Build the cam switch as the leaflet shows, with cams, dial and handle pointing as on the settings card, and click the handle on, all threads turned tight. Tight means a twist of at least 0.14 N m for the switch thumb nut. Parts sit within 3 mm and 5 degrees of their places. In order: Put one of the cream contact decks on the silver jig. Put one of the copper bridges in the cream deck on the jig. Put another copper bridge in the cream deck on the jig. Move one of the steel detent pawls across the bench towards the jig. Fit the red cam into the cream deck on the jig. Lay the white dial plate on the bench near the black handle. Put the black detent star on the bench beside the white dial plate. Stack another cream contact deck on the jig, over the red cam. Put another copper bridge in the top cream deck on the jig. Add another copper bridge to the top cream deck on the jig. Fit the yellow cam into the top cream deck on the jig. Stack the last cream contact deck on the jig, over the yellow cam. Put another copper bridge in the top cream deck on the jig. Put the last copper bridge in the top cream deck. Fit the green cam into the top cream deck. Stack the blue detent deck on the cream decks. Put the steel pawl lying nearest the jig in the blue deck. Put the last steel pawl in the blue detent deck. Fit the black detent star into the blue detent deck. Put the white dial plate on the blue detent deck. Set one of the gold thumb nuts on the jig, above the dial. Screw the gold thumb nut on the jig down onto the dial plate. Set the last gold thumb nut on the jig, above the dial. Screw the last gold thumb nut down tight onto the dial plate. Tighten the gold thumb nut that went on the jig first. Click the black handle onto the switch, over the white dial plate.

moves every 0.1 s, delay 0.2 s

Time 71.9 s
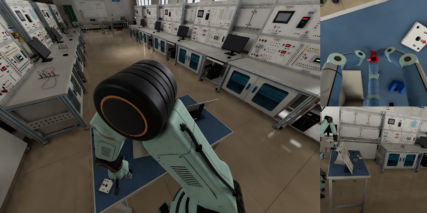C543 R450662297500600500404500529013t500486646i512507646m487508646e498528282

R469481551
R471488554
R474493555
R478496559
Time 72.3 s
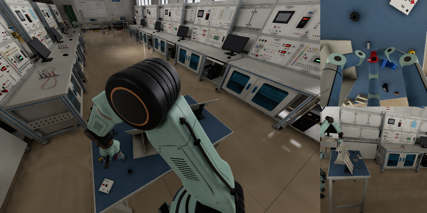C543 R438655320500600499404501529013t500486646i512507646m487508646e496532290

R483498561
R489500561
R496501561
R505501562
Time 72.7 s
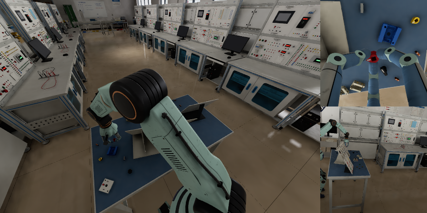C543 R431654346500600499404501529013t500486646i512507646m487508646e491543302

R513500560
R521500558501501500500
R528500555
R535500551
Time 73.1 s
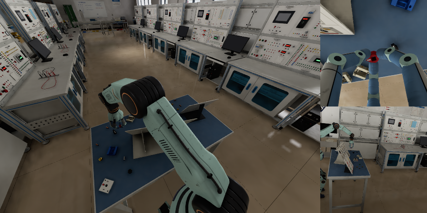C543 R438654372500600499405501530013t500486646i512507646m487508646e492553314

R541501547
R545501543
R547500539
R551500536
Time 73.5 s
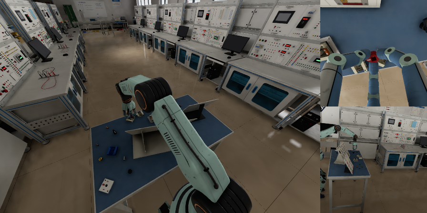C543 R454654390500600499405500530013t500486646i512507646m487508646e500558324

R553500533
R554501530
R552504527
R540509519
